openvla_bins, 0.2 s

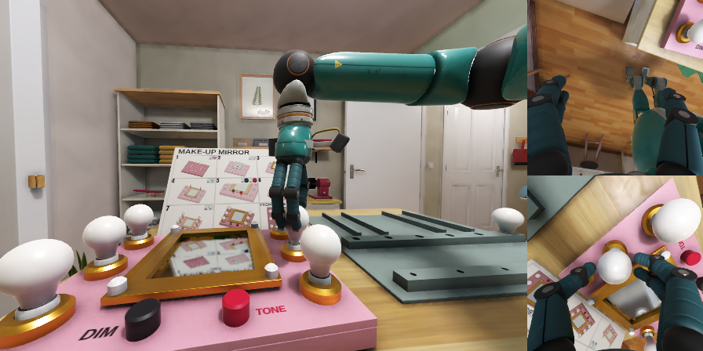R 54 67 300, 1 100 2, -44 2 -90, 52, tips 0 -35 145, 12 34 146, -12 34 147. L -358 -41 13, 0 100 3, 94 -1 34, 126, tips 0 75 145, 12 -74 147, -12 -74 147. Base. Head -20 2. Camera 177, 0 -100 -3

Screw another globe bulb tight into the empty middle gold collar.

128 128 129 128 43 127 106 128 128 128 128 128 128 128 128 128 128 128 128 128 128 128 255 128 128 128 128 128 128 128 128 128 128 128 128 128 128
